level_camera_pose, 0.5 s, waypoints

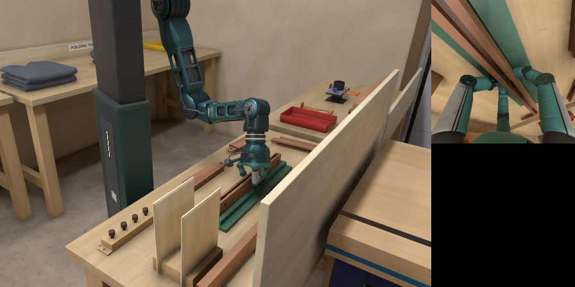R 146 597 987, 9 96 25, 9 -26 96, 11, tips 0 -6 144, 25 15 153, -6 3 149. Base. Camera 1422, 1 43 90, 100 -3 0
R536649497509596525509474596011t500500500i500500500m500500500 B500500500

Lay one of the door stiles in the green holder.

R536651497509596525509474596013t500509495i461477472m527484475
